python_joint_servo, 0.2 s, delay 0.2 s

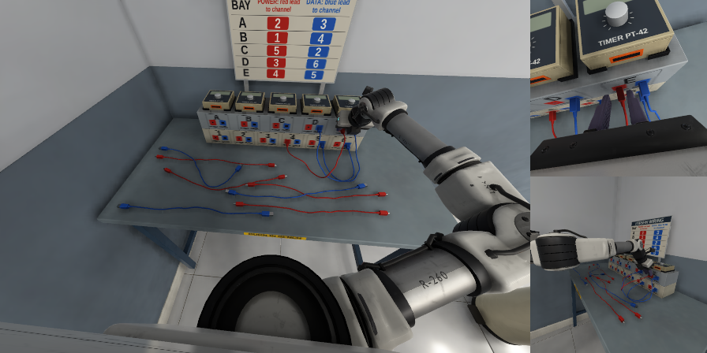R joints 75 98 -87 94 -98 56 26, 860 -249 136, 63 -1 -77, -2 -100 0, 28. Torso joints 606. Base. Head 5 50. Camera 247 7 543, 64 6 -76, 9 -100 0
arm.servo_j([1.302, 1.713, -1.520, 1.640, -1.705, 0.975, 0.445])
arm.gripper.move(0.028)
torso.move(0.606)
base.move(0.000, 0.000, 0.000)
head.move(0.088, 0.871)

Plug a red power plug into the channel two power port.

arm.servo_j([1.274, 1.823, -1.534, 1.814, -1.861, 1.094, 0.949])
